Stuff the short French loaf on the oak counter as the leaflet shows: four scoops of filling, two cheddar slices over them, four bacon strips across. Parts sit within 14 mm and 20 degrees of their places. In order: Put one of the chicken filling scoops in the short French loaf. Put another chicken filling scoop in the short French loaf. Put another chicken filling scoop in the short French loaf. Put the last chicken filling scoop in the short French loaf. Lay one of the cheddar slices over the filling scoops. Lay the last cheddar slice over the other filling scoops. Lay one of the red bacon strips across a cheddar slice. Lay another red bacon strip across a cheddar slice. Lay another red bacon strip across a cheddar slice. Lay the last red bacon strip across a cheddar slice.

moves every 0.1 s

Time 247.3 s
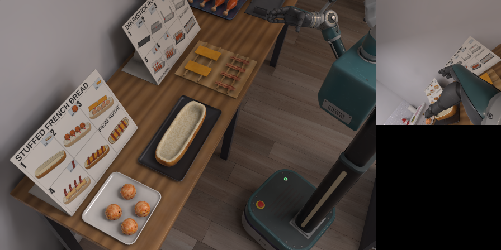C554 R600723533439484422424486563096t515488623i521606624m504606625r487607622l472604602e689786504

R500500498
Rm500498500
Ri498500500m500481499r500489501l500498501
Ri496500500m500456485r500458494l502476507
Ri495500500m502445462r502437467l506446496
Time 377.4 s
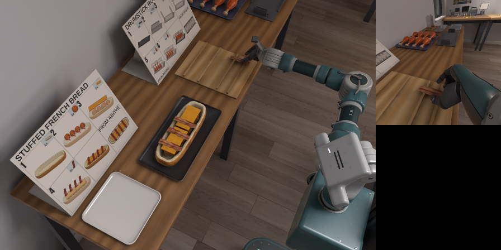C554 R574789554443577530546500589020t515522624i515571625m507544574r490540566l478539559e656743467

R490517503
R497511500
R500505499
R500501499
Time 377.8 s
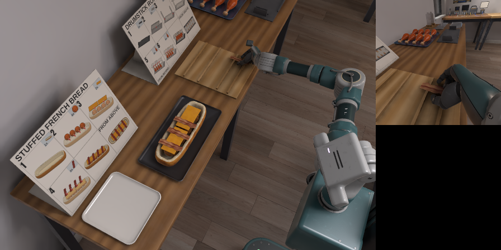C554 R571795555443577530547500588020t515522624i515571625m507544574r490540566l478539559e652742469

hold
hold
hold
Rt500502500i500497500
Rt500508500i500492500
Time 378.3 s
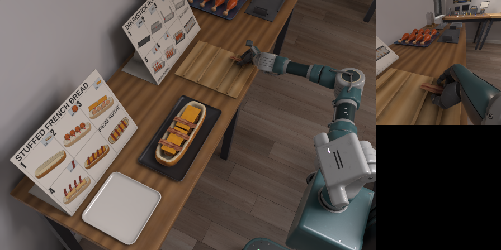C554 R571795555443577530547500588019t515523624i515570625m507544574r490540566l478539559e652742469

Rt500503500i500496500
Rt501505499i501495499m500500499r500500499l501500499
Rt501509498i501491498m500500497r500500497l501500497
Rt501511497i501489497
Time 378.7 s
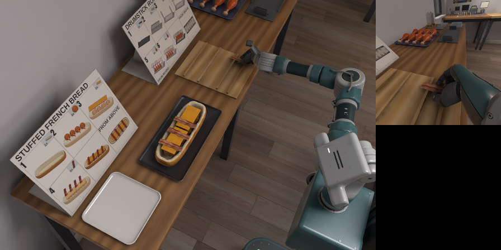C554 R571795555443577530547500588009t515530623i516563625m507544572r490540564l479540557e652742469

Rt500497501i500502501m499500502r500500501l500500501
Rt500501500i500498500m499500502r500500502
Rt500505499i501494498m500500499r500501499l500500499
Rt501509498i501491497m500500497r500500497
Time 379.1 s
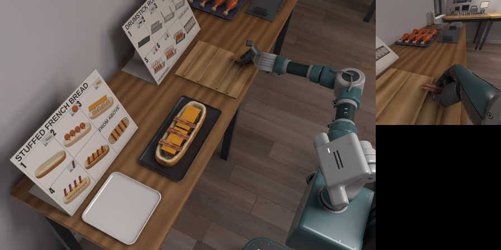C554 R571795555443577530547500588009t515529624i516562625m506544572r490540564l478540558e652742469

R500498498m500500497r500500497
R500493498t501511498i501492498m500500497r500500497l501501498
R499485497m500500497r500500497l501501498
R497473494501500501500i501491498m500500497l501501498
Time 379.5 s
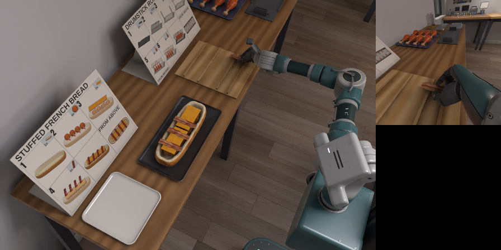C554 R571791555443576530547500588007t516531624i516563625m506544568r490540560l479540555e653742469

R494464488501500502500i501490497m500500497r500501497l500500498
R488462478502501503500
R481466467502500503500m500500497r500501498l500500498
R475475458502500503500
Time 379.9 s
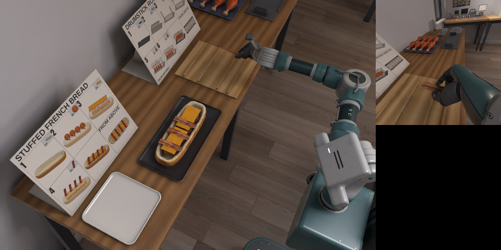C554 R564776545440573532547500588007t515531624i515562625m506544565r490541558l478541552e655742468

R472485453502500503500m500501497r500501498l500501498
R471494451502500504500
R471498451501500504500
R471499451501500504500r499502499
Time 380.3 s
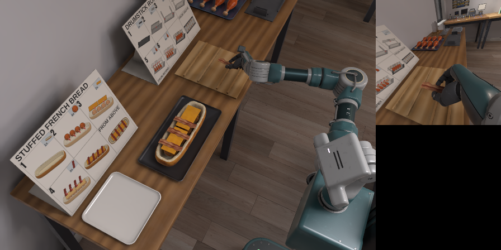C554 R552774525436569534548500588008t515531624i515562625m506545563r490542556l478541551e652741469

R471499451502499503500e481489505
R471500451502499503500
R471498451502500504500
R471501451501500503500
